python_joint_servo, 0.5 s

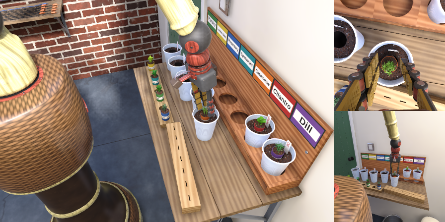R joints 31 23 41 88 17 19 -43, 550 -275 147, 19 0 -98, -6 -100 -1, 39. Torso joints 419. Base. Camera 168 -741 722, 32 64 -70, 86 -50 -6
arm.servo_j([0.534, 0.399, 0.716, 1.537, 0.299, 0.335, -0.751])
arm.gripper.move(0.039)
torso.move(0.419)
base.move(0.000, 0.000, 0.000)

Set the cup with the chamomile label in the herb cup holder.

arm.servo_j([0.557, 0.323, 0.820, 1.513, 0.526, 0.295, -1.066])
arm.gripper.move(0.079)
